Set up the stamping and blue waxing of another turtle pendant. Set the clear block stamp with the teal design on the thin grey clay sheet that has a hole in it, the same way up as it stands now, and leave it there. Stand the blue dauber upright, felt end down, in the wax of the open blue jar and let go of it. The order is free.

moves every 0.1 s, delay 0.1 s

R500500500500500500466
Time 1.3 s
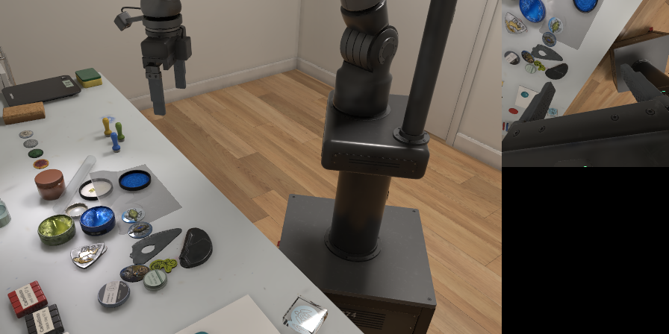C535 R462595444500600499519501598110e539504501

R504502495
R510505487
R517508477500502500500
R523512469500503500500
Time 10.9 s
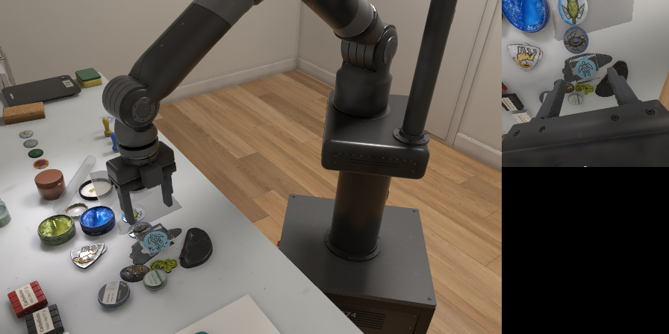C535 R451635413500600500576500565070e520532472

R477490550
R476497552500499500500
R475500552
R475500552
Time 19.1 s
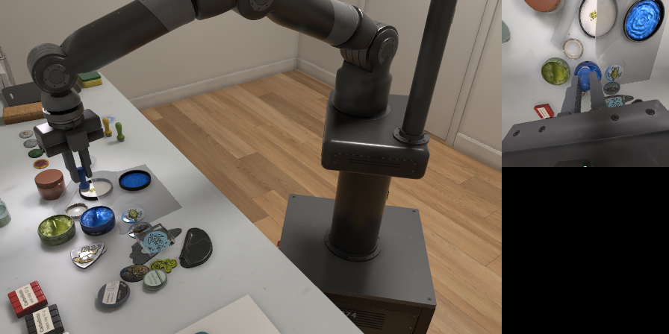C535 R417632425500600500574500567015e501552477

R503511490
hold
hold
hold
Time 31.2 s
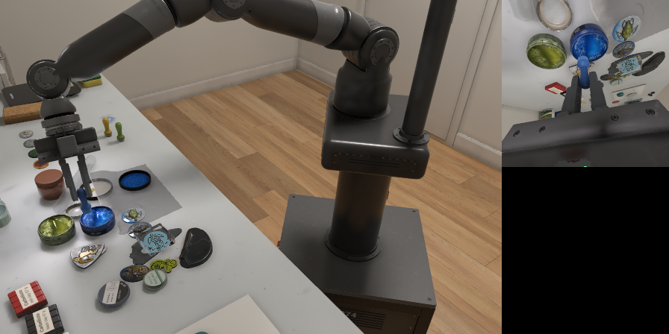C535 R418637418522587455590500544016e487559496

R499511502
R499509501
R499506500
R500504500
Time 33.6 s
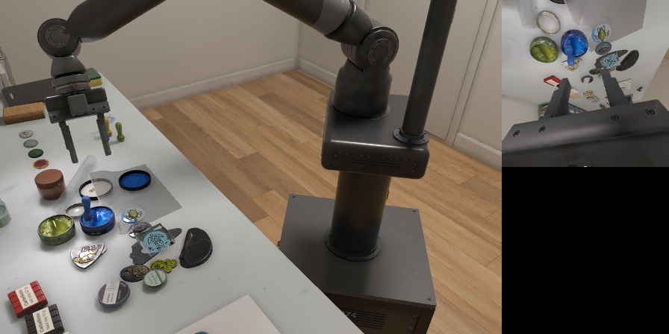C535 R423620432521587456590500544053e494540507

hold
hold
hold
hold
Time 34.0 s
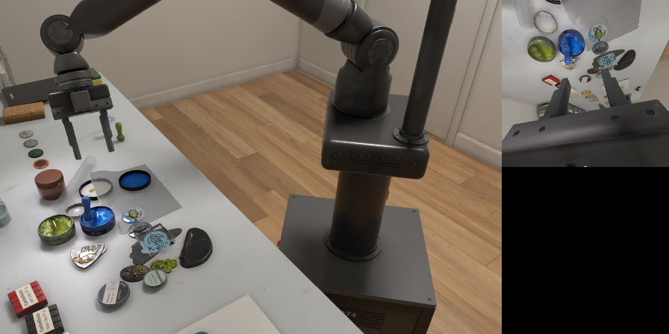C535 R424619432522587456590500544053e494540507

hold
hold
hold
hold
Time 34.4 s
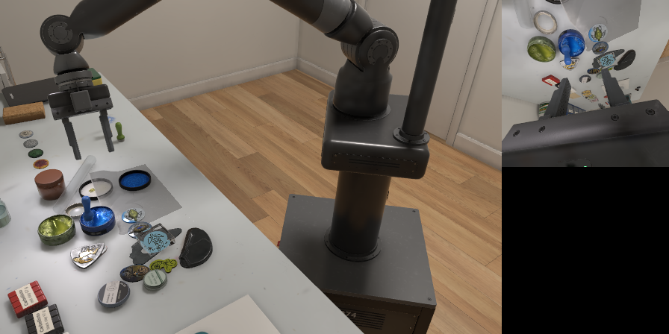C535 R424619432522587456590500544053e494540507

hold
hold
hold
hold
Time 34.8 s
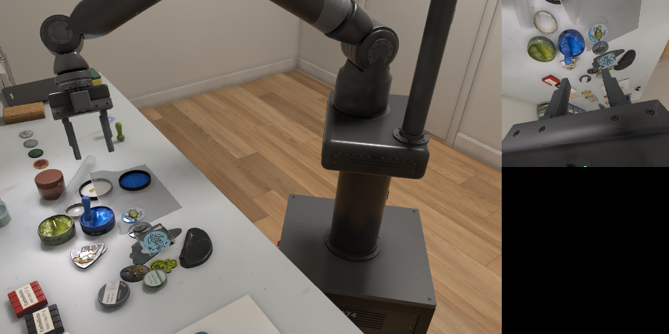C535 R424619432522587456590500544053e494540507

done
